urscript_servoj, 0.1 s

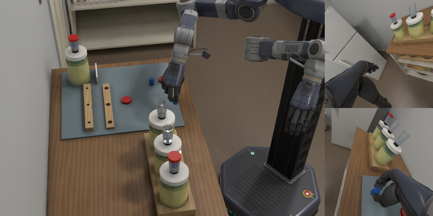R joints 70 70 -88 111 63 -63 14, 471 -216 949, 0 0 -100, 89 45 0, 14, tips 15 32 124, 24 60 126, 6 61 125, -10 40 62, -21 39 56. L joints -59 81 56 137 -78 -98 -50, 355 237 1084, 0 0 -100, -94 -34 0, 96, tips 15 12 123, 21 -106 124, 4 -106 125, -13 -107 122, -28 -104 102. Torso joints 587. Base. Camera 1417 803 2158, -48 -56 -67, -76 65 0
servoj([1.2161, 1.2214, -1.5274, 1.9384, 1.1082, -1.1063, 0.2419]) # right
rq_move(218) # right
set_thumb([0.015, 0.032, 0.124]) # right
set_index([0.024, 0.060, 0.126]) # right
set_middle([0.006, 0.061, 0.125]) # right
set_ring([-0.010, 0.040, 0.062]) # right
set_little([-0.021, 0.039, 0.056]) # right
servoj([-1.0221, 1.4164, 0.9722, 2.3912, -1.3657, -1.7138, -0.8809]) # left
rq_move(0) # left
set_thumb([0.015, 0.012, 0.123]) # left
set_index([0.021, -0.106, 0.124]) # left
set_middle([0.004, -0.106, 0.125]) # left
set_ring([-0.013, -0.107, 0.122]) # left
set_little([-0.028, -0.104, 0.102]) # left
set_torso([0.587])
set_base([0.000, 0.000, 0.0000])

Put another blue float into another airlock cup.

servoj([1.1226, 1.3329, -1.4080, 1.9155, 1.2145, -1.1850, 0.2978]) # right
rq_move(255) # right
set_thumb([0.016, 0.042, 0.122]) # right
set_index([0.023, 0.053, 0.124]) # right
set_middle([0.006, 0.057, 0.123]) # right
set_ring([-0.010, 0.040, 0.061]) # right
set_little([-0.020, 0.039, 0.054]) # right
servoj([-1.0197, 1.4211, 0.9665, 2.3884, -1.3718, -1.7161, -0.8822]) # left
set_torso([0.585])
set_base([0.000, 0.000, -0.0002])
